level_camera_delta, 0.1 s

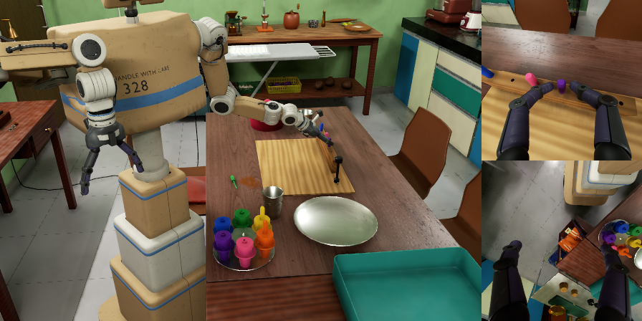R -322 521 884, 0 100 0, 74 0 68, 126, tips 0 -74 146, 0 74 147. L 356 789 1616, 75 62 23, 30 0 -96, 25, tips 0 21 146, 0 -21 146. Base. Camera 882, -1 48 88, 100 2 0

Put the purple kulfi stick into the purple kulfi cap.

R500500500500500500500 L500504500500500500492t500496500i500504500
